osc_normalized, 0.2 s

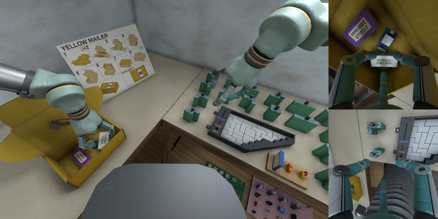R 454 -195 200, 20 22 -95, -85 -44 -28, 67, tips 0 -42 146, 36 21 147, -36 21 146. L 371 258 49, 0 0 -100, 71 70 0, 56, tips 0 34 145, 26 -10 144, -40 -22 147. Base. Head 0 48. Camera 103 0 516, 67 0 -75, 0 -100 0

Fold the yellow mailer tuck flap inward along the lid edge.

[0.005, 0.003, 0.003, -0.001, 0.007, 0.010, 0.05, 0.000, 0.000, 0.000, 0.000, 0.000, 0.000, 0.000, 0.000, 0.000, -0.012, -0.013, 0.247, -0.007, -0.002, -0.062, 0.00, 0.000, 0.009, 0.001, 0.011, -0.014, 0.005, 0.013, 0.006, 0.000, 0.000, 0.000, 0.000, 0.000, 0.000]
